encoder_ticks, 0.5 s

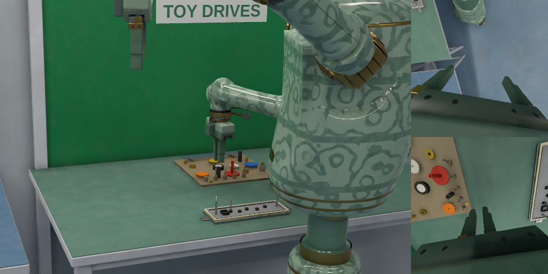R joints -17 29 31 105 78 -124 3, 237 -508 904, 0 0 -100, -38 92 1, 15. L joints 134 42 -113 94 159 -117 86, 444 242 1337, 0 0 -100, 0 100 0, 110. Torso joints 469. Base. Camera 367 1529 1550, -4 -96 -27, -100 3 3
1850,2375,2396,3247,2934,641,2077,15,3571,2529,762,3113,3859,720,3023,110,469,0,0,2048

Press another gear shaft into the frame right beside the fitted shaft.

1905,2413,2413,3070,2869,753,1911,15,3571,2529,762,3113,3860,719,3023,110,469,0,0,2048
